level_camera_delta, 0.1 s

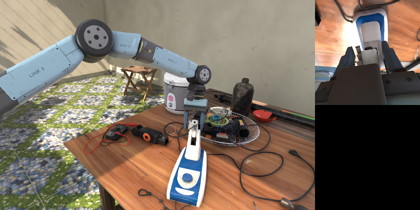R 159 442 770, -7 95 -32, 96 -2 -27, 58. Camera 589, 0 40 91, 100 -1 0

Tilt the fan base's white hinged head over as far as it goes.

R500495500500500499536
